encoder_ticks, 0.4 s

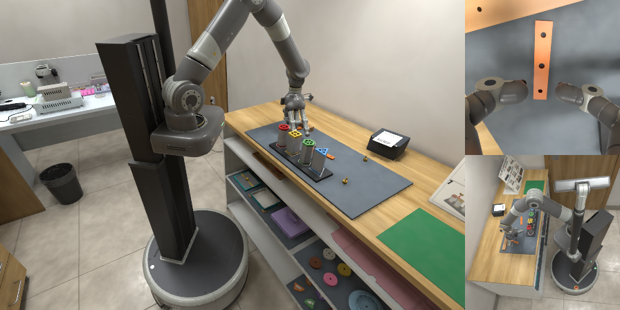R joints -48 38 -2 103 -9 45 97, 439 392 40, 0 0 -100, 43 -90 0, 27, tips 0 -27 158, 30 125 157, 0 24 161, -30 122 159. Torso joints 775. Base. Camera 406 -704 605, -20 79 -58, 97 23 -2
1506,2483,2024,3224,1940,2556,3157,27,0,-27,158,30,125,157,0,24,161,-30,122,159,775,0,0,2048

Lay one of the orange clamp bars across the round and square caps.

1507,2507,2025,3223,1950,2529,3163,24,0,-28,157,30,124,158,0,20,160,-30,124,157,775,0,0,2048
